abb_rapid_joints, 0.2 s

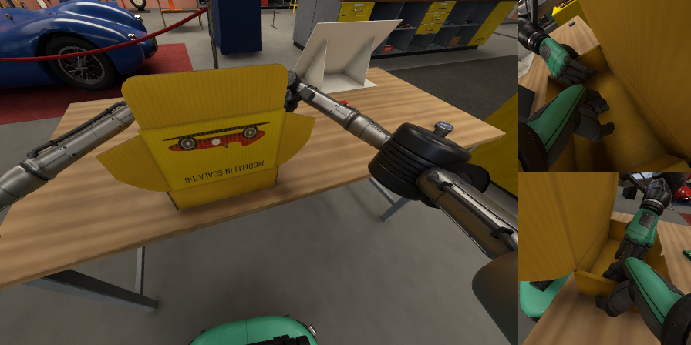R joints 87 19 -71 44 115 -103 -62, 534 -96 815, -50 -7 -87, -18 98 2, 16, tips 16 25 123, 21 64 123, 6 49 120, -11 48 118, -28 67 110. L joints 77 34 -64 85 97 -76 -34, 521 51 801, -22 1 -97, -15 99 4, 26, tips 15 -27 124, 20 -67 125, 4 -68 125, -12 -68 122, -28 -70 109. Torso joints 156. Base. Head -9 35. Camera 184 -13 1193, 65 -12 -75, -15 -99 4
T_ROB_R: MoveAbsJ [87.3,18.6,-70.9,44.5,114.8,-103.3,-62.0], vmax, fine, tool0;
T_ROB_R: g_MoveTo 16.4;
T_ROB_R: Set_thumb [15.6,25.2,122.9];
T_ROB_R: Set_index [20.7,64.1,123.0];
T_ROB_R: Set_middle [5.6,49.1,119.9];
T_ROB_R: Set_ring [-11.0,48.4,117.6];
T_ROB_R: Set_little [-28.2,66.9,109.5];
T_ROB_L: MoveAbsJ [76.7,34.0,-63.6,84.8,96.7,-76.3,-34.3], vmax, fine, tool0;
T_ROB_L: g_MoveTo 25.7;
T_ROB_L: Set_thumb [14.9,-26.8,124.4];
T_ROB_L: Set_index [20.5,-66.8,125.2];
T_ROB_L: Set_middle [3.9,-68.2,125.2];
T_ROB_L: Set_ring [-12.4,-68.1,121.5];
T_ROB_L: Set_little [-27.9,-69.7,109.4];
Set_torso [156.4];
Set_base [0.0,0.0,0.0];
Set_head [-8.6,35.5];

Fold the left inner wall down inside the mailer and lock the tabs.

T_ROB_R: MoveAbsJ [87.5,14.1,-72.1,34.9,114.8,-107.3,-64.1], vmax, fine, tool0;
T_ROB_R: g_MoveTo 12.9;
T_ROB_R: Set_thumb [15.3,25.0,122.9];
T_ROB_R: Set_index [20.3,63.6,123.0];
T_ROB_R: Set_middle [4.9,42.6,115.7];
T_ROB_R: Set_ring [-10.3,40.4,112.9];
T_ROB_R: Set_little [-27.8,67.1,109.5];
T_ROB_L: MoveAbsJ [76.7,33.2,-64.2,83.1,96.5,-77.0,-34.7], vmax, fine, tool0;
T_ROB_L: g_MoveTo 27.3;
T_ROB_L: Set_thumb [14.9,-26.4,124.4];
T_ROB_L: Set_index [19.7,-67.4,125.5];
T_ROB_L: Set_middle [3.9,-71.2,128.2];
T_ROB_L: Set_ring [-12.5,-67.0,122.5];
T_ROB_L: Set_little [-28.2,-69.2,109.5];
Set_torso [155.1];
Set_base [0.0,-0.1,0.0];
